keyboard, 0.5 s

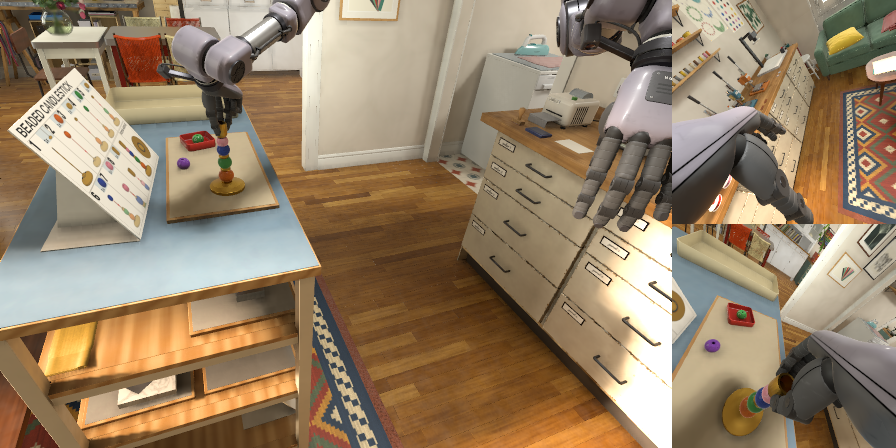R -263 360 890, -1 100 1, 11 -1 99, 22, tips 15 28 124, 22 66 125, 5 65 125, -12 43 56, -28 40 51. L 320 209 390, 0 100 0, 51 0 86, 96, tips 15 12 123, 26 -105 124, 5 -106 125, -16 -106 122, -40 -102 103. Base. Camera 542, 3 58 81, 100 -6 0

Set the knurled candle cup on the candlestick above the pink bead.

R> a1 e2 x15 thumb 0 -4 1 index 0 2 0 middle 0 1 0
